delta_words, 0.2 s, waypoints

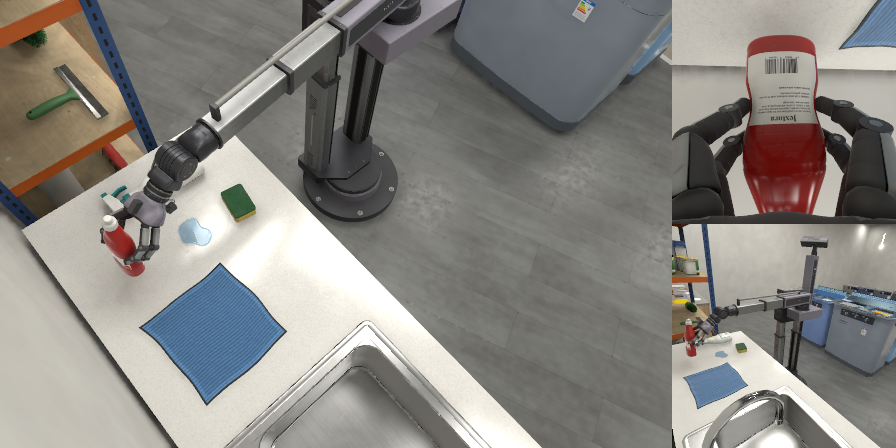R -415 1085 468, -52 57 -63, 76 -1 -64, 61, tips 19 -39 146, 18 38 146, -18 39 146, -18 -39 146. Camera 1235, 7 89 45, 100 -8 0

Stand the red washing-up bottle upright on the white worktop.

R right 1 down 4 tipaway 0 close 14t500521495i500468492m500473495r500531493
